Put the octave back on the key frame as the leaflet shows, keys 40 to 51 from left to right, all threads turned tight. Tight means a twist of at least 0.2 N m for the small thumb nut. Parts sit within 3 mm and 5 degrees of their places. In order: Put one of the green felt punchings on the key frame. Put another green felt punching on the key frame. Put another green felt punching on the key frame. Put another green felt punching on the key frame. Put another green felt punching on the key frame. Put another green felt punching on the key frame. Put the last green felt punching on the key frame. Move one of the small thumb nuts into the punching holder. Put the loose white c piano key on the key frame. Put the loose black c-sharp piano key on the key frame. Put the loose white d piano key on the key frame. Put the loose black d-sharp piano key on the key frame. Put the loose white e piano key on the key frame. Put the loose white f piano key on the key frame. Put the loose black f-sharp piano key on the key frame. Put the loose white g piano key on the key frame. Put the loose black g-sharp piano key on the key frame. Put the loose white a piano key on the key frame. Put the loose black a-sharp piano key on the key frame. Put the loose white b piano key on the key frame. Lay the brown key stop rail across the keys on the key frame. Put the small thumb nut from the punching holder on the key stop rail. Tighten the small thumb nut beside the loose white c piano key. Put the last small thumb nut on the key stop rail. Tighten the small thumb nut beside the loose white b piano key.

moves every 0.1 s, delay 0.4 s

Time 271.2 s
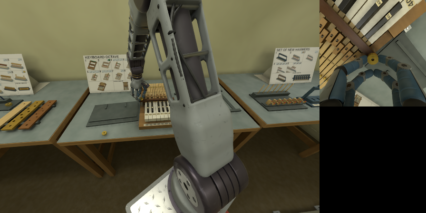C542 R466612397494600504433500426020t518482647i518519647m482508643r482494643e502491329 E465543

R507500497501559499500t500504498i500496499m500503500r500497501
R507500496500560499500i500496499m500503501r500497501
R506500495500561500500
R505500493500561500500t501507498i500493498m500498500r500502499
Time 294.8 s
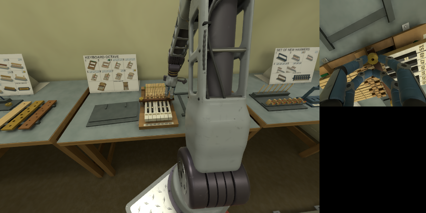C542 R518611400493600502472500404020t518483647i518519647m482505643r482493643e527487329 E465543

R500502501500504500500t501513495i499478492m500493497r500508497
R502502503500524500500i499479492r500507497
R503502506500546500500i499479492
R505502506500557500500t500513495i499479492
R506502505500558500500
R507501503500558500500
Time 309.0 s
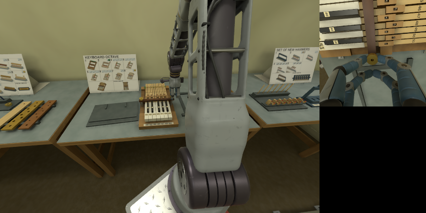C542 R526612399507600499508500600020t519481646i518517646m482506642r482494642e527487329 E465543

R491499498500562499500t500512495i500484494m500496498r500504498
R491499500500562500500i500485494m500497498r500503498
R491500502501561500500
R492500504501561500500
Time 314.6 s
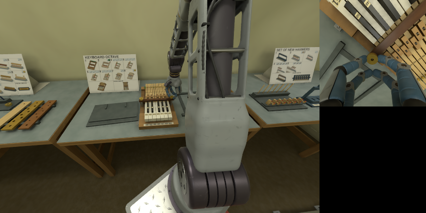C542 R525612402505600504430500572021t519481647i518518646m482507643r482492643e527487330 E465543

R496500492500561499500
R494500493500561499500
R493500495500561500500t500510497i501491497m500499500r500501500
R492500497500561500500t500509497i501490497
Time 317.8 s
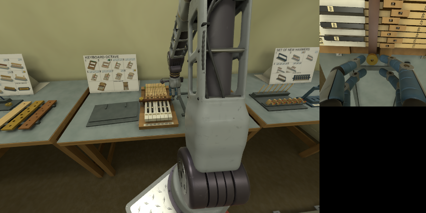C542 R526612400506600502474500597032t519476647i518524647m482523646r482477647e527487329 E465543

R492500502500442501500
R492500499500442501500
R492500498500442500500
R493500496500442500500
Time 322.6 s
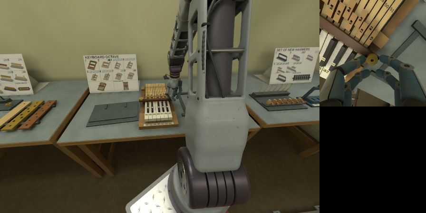C542 R525612396505600495566500576030t518477646i518523646m482516644r482484644e527487330 E465543

Rr500499500
Rm500501500
R500500499
R500500498t500501500m500499500r500501500
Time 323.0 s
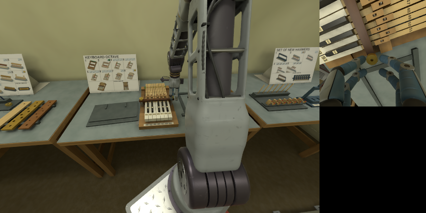C542 R526613398507600498523500597030t518477646i518523646m482522646r482478646e527487330 E465543

R500499499501500500500t500504500i500496500m500495500r500505500
hold
R500500500t500504500m500495500r500505500
Rt500504500i500496500m500495500r500505500
Rt500499500i500501500m500495500r500505500
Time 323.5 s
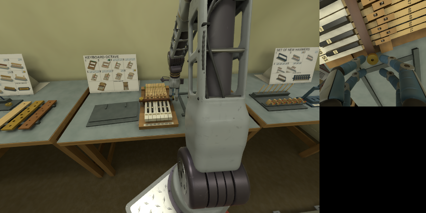C542 R526613398507600498523500597030t519477646i518523646m482523646r482477646e527487329 E465543

Rt500499500m500495500r500505500
Rm500495500r500505500
Rm500495500r500505500
Rm500495500r500505500
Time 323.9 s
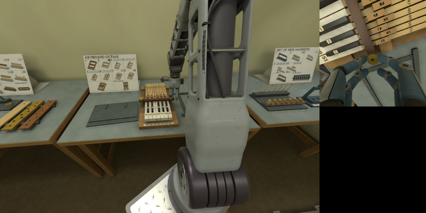C542 R526612398507600499523500597023t519481646i518520646m482518646r482482646e527487329 E465543

Rm500495500r500505500
Rm500495500r500505500
Rm500495500r500505500
Rt500512496i500484494m500485492r500516492
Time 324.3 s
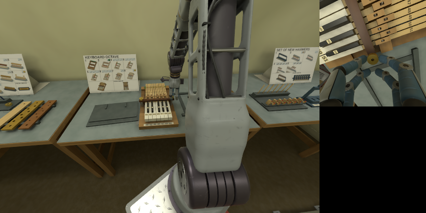C542 R526612398507600499523500597025t519480646i518521646m482512647r482488647e527487329 E465543

Rt500501500i500499500m500498499r500502499
Rt500502500i500498500m500495498r500505498
Rt500515494i500478491m500476487r500523487
Rt500528485i500461478m500461471r500539471
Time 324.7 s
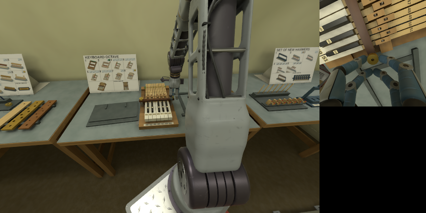C542 R526612398507600499523500597025t519480646i518521646m482507647r482493647e527487329 E465543

R500500499500501500500t500534479i500454469m500455461r500545461
R499500498500511500500t500533480m500456462
R499499497500523500500
R498499496500529500500
R498499496500531500500t500532481
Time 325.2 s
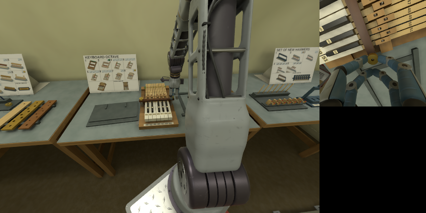C542 R526613398507600499523500597019t519483646i518518645m482505646r482495646e527487329 E465543

R498499496500531500500
R497499497500531500500
R497499497500532500500
R497499497500530500500
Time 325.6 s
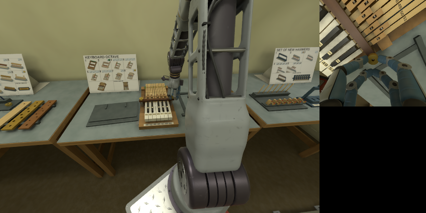C542 R526613396506600497553500585018t518484645i518518645m482504646r482496646e527487329 E465543

R498499498500520500500
R500499499500509500500
hold
hold
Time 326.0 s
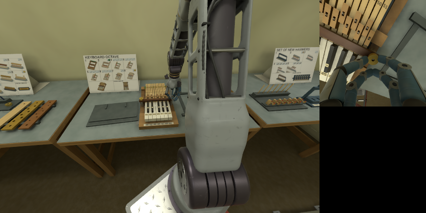C542 R524613395504600495585500553018t517484645i518518645m482504646r482496646e526487329 E465543

R498500499500519500500
R496500498500535500500
R496499501500527500500i499455470
R498499503501511500500t503532481i498456470
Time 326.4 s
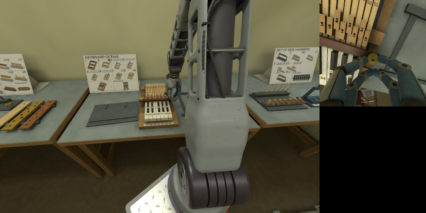C542 R524613395503600494591500542018t516484645i518518645m482504646r482496646e527487329 E465543

Ri498457471
Ri498457471
Rt501524487i498465480m500464474r500536474
Rt500508496i499487495m500486493r500514493
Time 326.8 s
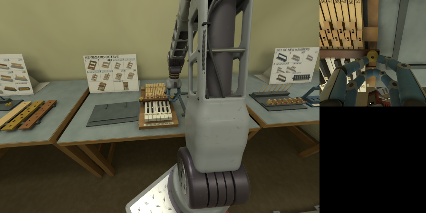C542 R523613393501600492599500511015t517485645i518516645m482504646r482496646e527487329 E465543

Rt499500500i500500501m500500501r500501500
Rt500499500i500501500m500501500r500499500
hold
Rt501501499i500499499m500500499r500500499
Rt501499499i500500499m500502499r500498499
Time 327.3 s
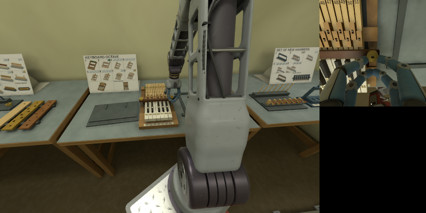C542 R523613393501600492600500510017t517484645i518517645m482505646r482495646e527487329 E465543

Rt501494500i500505500m500508500r500492500
Rt501490500i500510500m500513500r500487500
Rt501491501m500515501r500485501
Rt500496501i500505501
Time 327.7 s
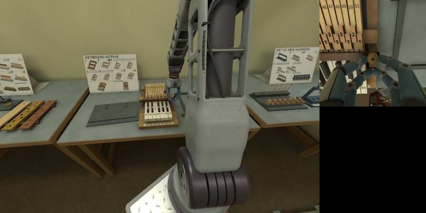C542 R522612394501600493600500510023t517481646i518520646m482507646r482493646e527487329 E465543

Rt500501501i500500501
Ri500498501m500503500r500497500
Rt500503500i500497500
Ri500497500
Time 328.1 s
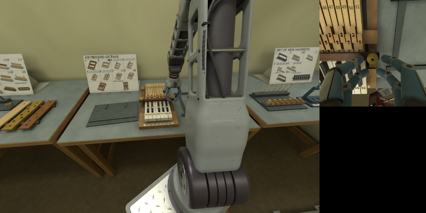C542 R522612394501600494599500510041t518472646i518528646m482520647r482480647e527487329 E465543

Rt500502500i500497500
hold
hold
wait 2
R500494500
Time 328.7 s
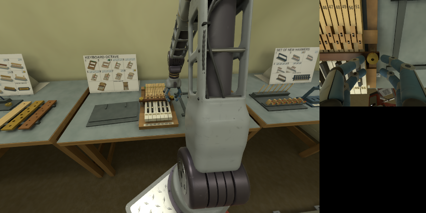C542 R522612394501600494599500510034t518475646i518525647m482524647r482476647e527487329 E465543

R500486499
R500474497
R501466493t500498500i500502500m500502500r500498500
R502462483501500500500t500495500i500505500m500505500r500495500
R502464473502500500500t500492500i500509500m500509500r500492500
R502465467503500501500t500490500i500511500m500511500r500489500
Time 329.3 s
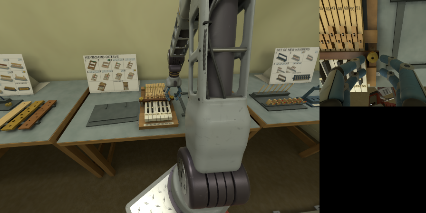C542 R522610394501600494599500510033t518476646i518524647m482524647r482476647e527486327 E465543

R502467466503500501500t500491500i500510500m500510500r500490500
R503471470502500500500i500506500m500506500
R502477476501500500500
R501485483501500500500
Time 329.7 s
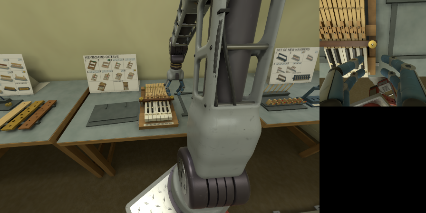C542 R523595387501600496599500510041t518471647i518529647m482528647r482472647e528479313 E465543

R501491489
R500496496
hold
R500500500
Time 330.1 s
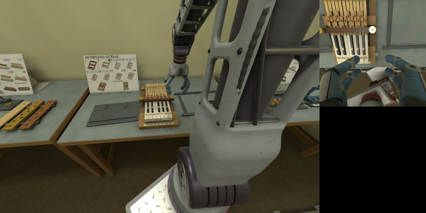C542 R524583374500600500599500510059t518463647i518537647m482537647r482462647e529473294 E465543

hold
hold
hold
hold
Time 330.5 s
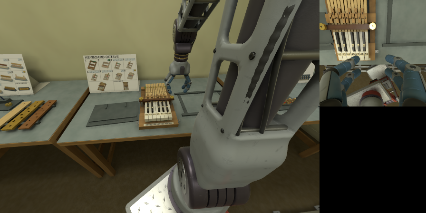C542 R524580372500600500599500510059t518462647i518537647m482537647r482462647e529472290 E465543

hold
hold
hold
hold
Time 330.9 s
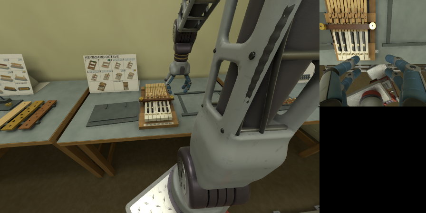C542 R524580371500600500599500510059t518462647i518537647m482537647r482462647e529472290 E465543

hold
hold
hold
hold
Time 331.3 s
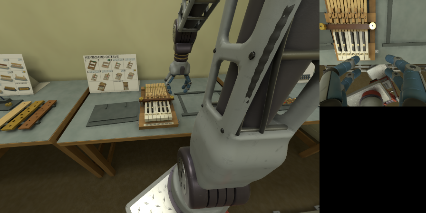C542 R524580372500600500599500510059t518462647i518537647m482537647r482462647e529472290 E465543

done
